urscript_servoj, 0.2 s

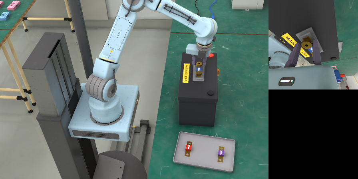R joints -65 37 -65 102 15 77 68, 505 181 229, 0 0 -100, 98 -20 0, 37. Torso joints 504. Base. Camera 491 -1080 1222, -19 72 -67, 98 17 -9
servoj([-1.1402, 0.6521, -1.1326, 1.7781, 0.2641, 1.3522, 1.1929])
rq_move(126)
set_torso([0.504])
set_base([0.000, 0.000, 0.0000])

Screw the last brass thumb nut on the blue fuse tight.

servoj([-1.0742, 0.5817, -0.9742, 1.7659, 0.1778, 1.2828, 0.8206])
set_base([0.000, 0.000, 0.0001])
